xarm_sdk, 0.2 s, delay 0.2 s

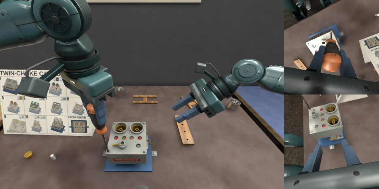R 415 -118 219, 1 72 -70, 100 0 1, 43. L 335 110 292, 1 0 -100, 62 79 1, 31. Base. Head 0 37. Camera 116 0 519, 80 0 -60, 0 -100 0
right.set_servo_cartesian([414.8, -118.0, 219.1, 179.2, -45.7, 90.6])
right.set_gripper_position(334)
left.set_servo_cartesian([335.0, 109.8, 291.6, 179.7, 0.2, 142.0])
left.set_gripper_position(237)
base.move(0.0, 0.0, 0.0)
head.move(-0.1, 37.0)

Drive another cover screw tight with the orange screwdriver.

right.set_servo_cartesian([415.2, -117.9, 219.0, 179.3, -45.7, 90.5])
left.set_servo_cartesian([336.0, 110.0, 296.2, 179.8, 0.2, 135.5])
left.set_gripper_position(0)
base.move(-0.1, 0.2, 0.0)
